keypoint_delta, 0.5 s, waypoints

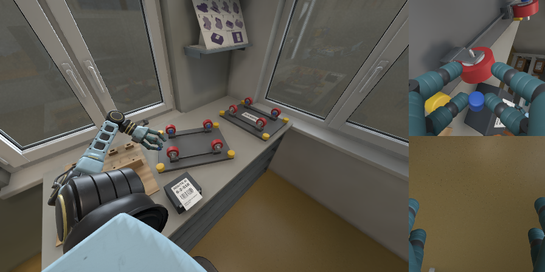R 328 693 -232, 0 100 0, 57 -1 82, 112, tips 19 -66 131, 19 66 131, -19 66 131, -19 -66 131. L -219 476 485, 78 62 -5, 61 -77 -19, 27, tips 19 22 131, 19 -22 131, -19 -15 130, -19 15 130. Base. Head 44 41. Camera 1266, 0 65 76, 100 0 0

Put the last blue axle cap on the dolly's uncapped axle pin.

R500500501t500500500i500500500m500500500r500500500 L550526577493505471479505437t500500500i500501500m500511496r500490496 B500500500 E499500
